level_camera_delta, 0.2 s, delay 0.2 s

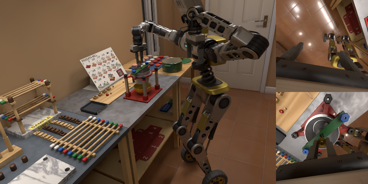R -32 442 1462, 0 100 0, 87 0 49, 23. L 248 319 1008, 0 100 0, -21 0 98, 110. Base. Camera 709, -4 43 90, 100 10 0

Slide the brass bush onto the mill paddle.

R500525500500500500477 L500500500 B500500500
